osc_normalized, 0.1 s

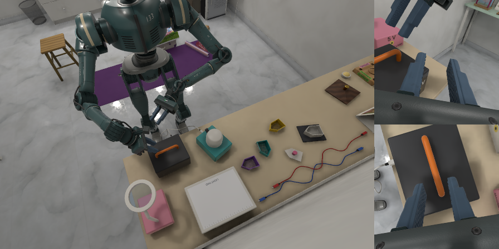R 588 -117 187, 12 50 -86, 99 -3 12, 30. L 462 -72 197, 57 -80 -18, -81 -58 -1, 30. Base. Camera 980 -62 962, -49 14 -86, 36 93 -6

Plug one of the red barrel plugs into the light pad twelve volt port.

[0.000, 0.000, 0.000, 0.000, 0.000, 0.000, 0.45, 0.000, 0.000, 0.000, 0.000, 0.000, 0.000, 0.46, 0.015, 0.022, 0.003]
